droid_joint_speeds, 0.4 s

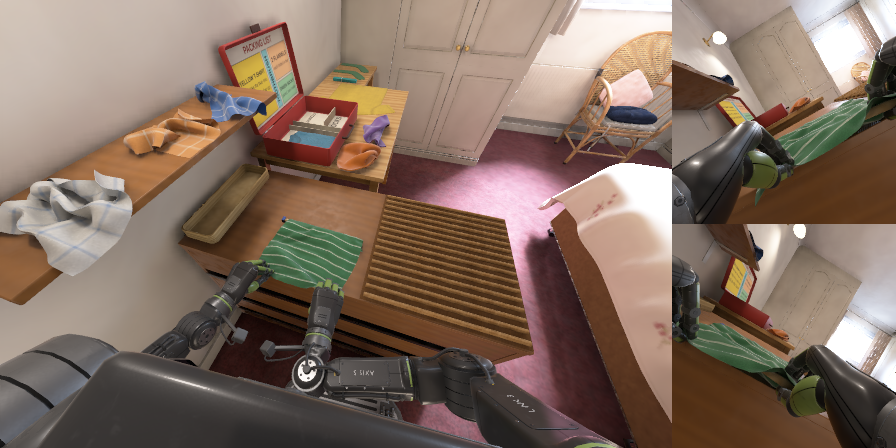R joints 27 2 -102 90 -53 -96 106, 346 110 701, 68 12 -73, 74 -7 67, 0, tips 15 45 121, 21 58 125, 4 58 124, -12 54 121, -27 56 109. L joints -36 40 -4 110 41 12 -1, 367 281 704, 64 -26 -72, -73 8 -68, 0, tips 14 -41 125, 21 -51 126, 5 -50 125, -13 -47 122, -27 -49 109. Torso joints 349. Base. Head 12 50. Camera 95 18 1314, 63 13 -77, 21 -98 0

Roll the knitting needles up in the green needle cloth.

[0.02, 0.02, 0.05, 0.06, 0.07, 0.03, -0.03, 1.00, -0.001, -0.007, 0.003, 0.000, 0.000, 0.000, 0.000, 0.000, 0.000, 0.000, 0.000, 0.000, 0.000, 0.000, 0.000, 0.02, -0.02, 0.06, 0.06, 0.03, -0.20, 0.00, 1.00, -0.001, 0.009, 0.006, -0.001, -0.003, 0.003, 0.000, 0.000, 0.000, 0.000, 0.000, 0.000, 0.000, 0.000, 0.000, 0.000, 0.000, 0.000, 0.000, 0.00, 0.00]
